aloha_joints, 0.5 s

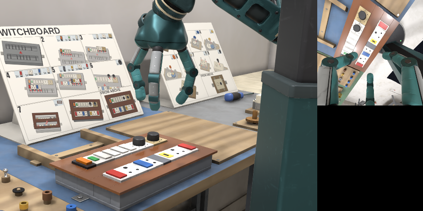R joints -93 -15 134 -29 -90 -140, 122 242 162, 0 0 -100, -71 -70 0, 70, tips 0 -43 153, 37 21 152, -37 22 152. Torso joints 808. Base. Camera -674 335 340, 97 -11 -23, -11 -99 4
[-1.615, -0.262, 2.341, -0.498, -1.563, -2.437, 0.47, 0.000, -0.043, 0.153, 0.037, 0.021, 0.152, -0.037, 0.022, 0.152, 0.808, 0.000, 0.000, 0.000]

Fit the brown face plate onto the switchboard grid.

done
